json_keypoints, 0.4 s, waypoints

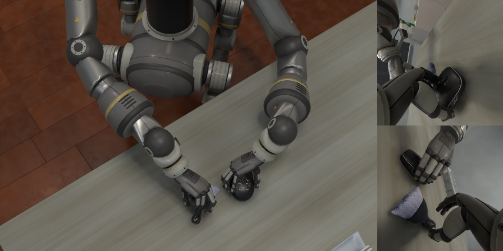R 783 224 46, 47 8 -88, 16 97 17, 40, tips 12 13 104, 20 65 105, 5 65 105, -8 33 55, -18 32 49. L 694 329 19, 46 12 -88, -18 98 4, 61, tips 12 -3 104, 17 -77 105, 4 -78 106, -10 -72 102, -22 -67 94. Camera 1360 307 1502, -48 -9 -87, -18 98 0
{"right": {"points": [727.2, 214.4, 151.3, 778.6, 194.9, 40.6, 788.0, 253.0, 50.8], "thumb": [12.4, 13.0, 104.3], "index": [20.5, 65.3, 105.3], "middle": [5.3, 65.4, 105.0], "ring": [-8.5, 33.3, 54.8], "little": [-18.1, 32.4, 49.4]}, "left": {"points": [637.8, 314.3, 123.7, 686.2, 369.1, 20.2, 701.0, 289.1, 16.8], "thumb": [12.4, -3.5, 104.5], "index": [17.3, -77.2, 105.3], "middle": [3.9, -77.7, 105.5], "ring": [-10.5, -71.8, 102.1], "little": [-21.7, -67.3, 93.6]}}

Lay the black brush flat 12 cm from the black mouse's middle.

{"right": {"points": [719.4, 171.5, 217.6, 770.7, 151.9, 106.8, 780.1, 210.1, 117.0], "thumb": [12.4, 13.1, 104.4], "index": [20.4, 65.4, 105.2], "middle": [5.1, 65.2, 105.0], "ring": [-8.5, 33.3, 54.5], "little": [-17.8, 32.4, 50.0]}, "left": {"points": [637.9, 314.1, 124.2, 685.3, 374.9, 21.0, 702.2, 283.3, 17.0], "thumb": [12.5, 4.8, 104.5], "index": [17.4, -83.8, 105.3], "middle": [3.9, -84.3, 105.5], "ring": [-10.5, -80.9, 102.1], "little": [-22.1, -76.6, 91.3]}}
